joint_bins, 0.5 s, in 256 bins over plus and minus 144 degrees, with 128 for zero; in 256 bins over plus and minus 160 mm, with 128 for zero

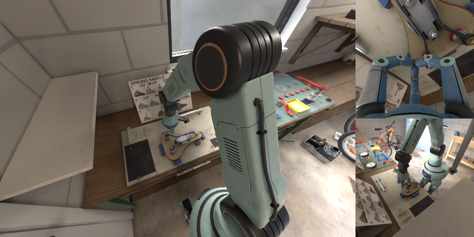R joints -9 22 112 -2 38 -99, 430 69 115, -1 0 -100, -32 95 0, 7, tips 0 -12 133, 9 5 132, -10 6 133. Torso joints 283. Base. Head -22 51. Camera 43 182 709, 59 -23 -77, -37 -93 0

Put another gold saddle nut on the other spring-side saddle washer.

125 125 129 128 130 90 0 128 128 128 128 128 128 128 128 128 128 128 128 128 128 128
